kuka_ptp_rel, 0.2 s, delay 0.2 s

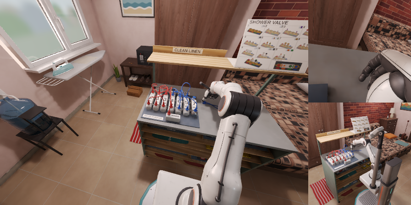R joints 10 44 74 -16 24 26, 869 -127 882, 15 16 -98, 86 -51 5, 44, tips 21 22 175, 21 111 175, 9 61 105, -14 57 94, -31 56 85. Torso joints 470. Base. Head 14 43. Camera 22 175 1541, 71 17 -69, 23 -97 0

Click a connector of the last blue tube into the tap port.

GRIP(43.8)
SET_thumb({thumb_x 1.0, thumb_y 0.2, thumb_z 0.1})
